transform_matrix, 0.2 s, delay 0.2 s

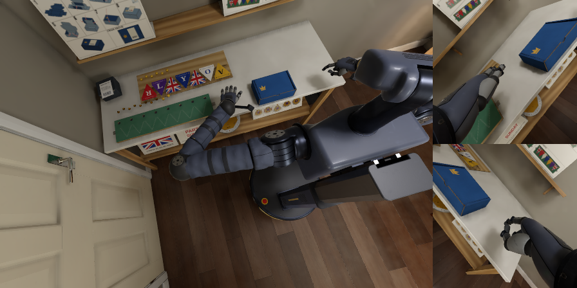R 422 -283 893, 7 2 -100, 94 34 7, 0, tips 33 78 95, 29 110 121, 6 40 64, -10 38 59, -22 37 55. L 424 277 892, 7 -2 -100, -94 34 -7, 29, tips 55 -104 74, 26 -143 97, 4 -153 102, -17 -145 98, -40 -123 85. Base. Camera -74 409 1806, 33 1 -94, -27 -96 -10
right matrix: -0.336 0.939 0.068 0.422 0.942 0.335 0.021 -0.283 -0.003 0.071 -0.997 0.893; gripper: 0.000; thumb: 0.033 0.078 0.095; index: 0.029 0.110 0.121; middle: 0.006 0.040 0.064; ring: -0.010 0.038 0.059; little: -0.022 0.037 0.055
left matrix: -0.343 -0.937 0.066 0.424 -0.939 0.342 -0.019 0.277 -0.005 -0.069 -0.998 0.892; gripper: 0.029; thumb: 0.055 -0.104 0.074; index: 0.026 -0.143 0.097; middle: 0.004 -0.153 0.102; ring: -0.017 -0.145 0.098; little: -0.040 -0.123 0.085
base: 0.000 0.000 0.000

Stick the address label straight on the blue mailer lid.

right matrix: -0.336 0.939 0.067 0.423 0.942 0.336 0.021 -0.282 -0.003 0.070 -0.998 0.893; index: 0.028 0.110 0.122; little: -0.021 0.037 0.055
left matrix: -0.343 -0.937 0.067 0.423 -0.939 0.342 -0.020 0.278 -0.004 -0.069 -0.998 0.892; thumb: 0.056 -0.105 0.074; middle: 0.004 -0.153 0.101; ring: -0.017 -0.144 0.098
base: 0.000 0.000 0.122
